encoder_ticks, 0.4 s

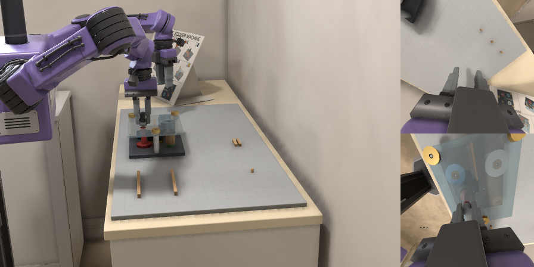R joints 125 28 65 117 -39 -88 23, 387 -60 110, 0 -5 -100, 99 -15 1, 20. L joints 108 56 82 101 -41 -116 -72, 505 256 143, 0 0 -100, -43 90 0, 39. Torso joints 673. Base. Camera 230 -1585 574, 20 93 -32, 98 -22 -2
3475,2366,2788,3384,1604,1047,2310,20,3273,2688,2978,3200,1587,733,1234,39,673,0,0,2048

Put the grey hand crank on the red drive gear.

3472,2365,2785,3385,1597,1052,2309,12,3273,2688,2978,3200,1587,733,1234,39,673,0,0,2048
